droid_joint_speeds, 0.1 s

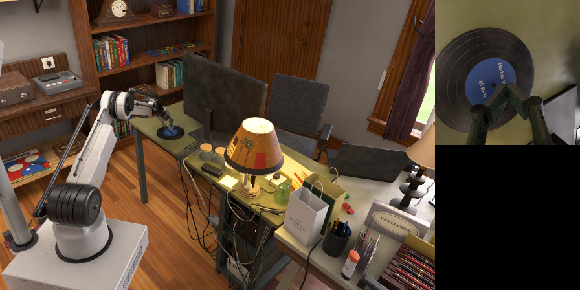R joints -4 70 120 -20 67 -47, 1008 -9 39, 41 -29 -86, 71 -49 51, 0. Torso joints 266. Base. Camera -657 -569 1096, 82 13 -56, 19 -98 5

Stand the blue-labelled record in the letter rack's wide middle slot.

[0.01, 0.14, 0.01, 0.00, 0.00, -0.01, 1.00, 0.000, 0.000, 0.000, 0.00]
